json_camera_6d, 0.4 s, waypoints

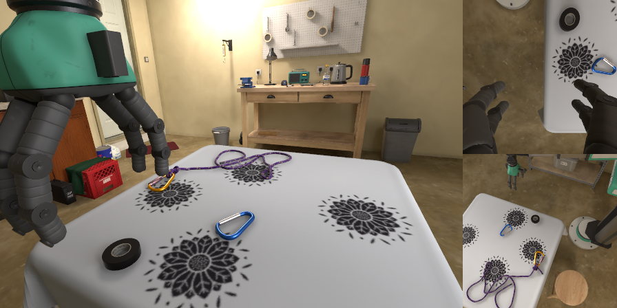R -127 32 230, 5 94 34, 40 -33 86, 108, tips 18 -62 147, 18 62 147, -18 62 147, -18 -62 147. Camera 1072, -5 -94 -34
{"arm": {"position": [-0.127, 0.032, 0.230], "rotation": [-0.916, -0.093, 0.389, 0.397, -0.329, 0.857], "gripper": 0.108, "thumb": [0.018, -0.062, 0.147], "index": [0.018, 0.062, 0.147], "middle": [-0.018, 0.062, 0.147], "ring": [-0.018, -0.062, 0.147]}}

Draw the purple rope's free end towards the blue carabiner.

{"arm": {"position": [-0.113, 0.001, 0.315], "rotation": [-0.956, -0.054, 0.289, 0.290, -0.335, 0.897], "gripper": 0.082, "thumb": [0.018, -0.052, 0.147], "index": [0.018, 0.043, 0.147], "middle": [-0.018, 0.043, 0.147], "ring": [-0.018, -0.043, 0.147]}}
